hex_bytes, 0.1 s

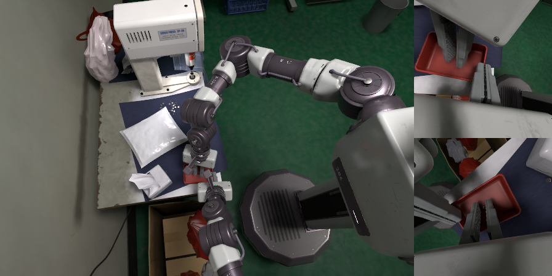R -38 855 201, -8 93 -35, -97 0 23, 13. L 16 845 204, -4 71 71, 100 0 5, 1. Camera 868, -1 92 38, 100 1 0

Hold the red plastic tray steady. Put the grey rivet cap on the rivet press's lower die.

7FE805823800800800DF3800800800800800800FFF
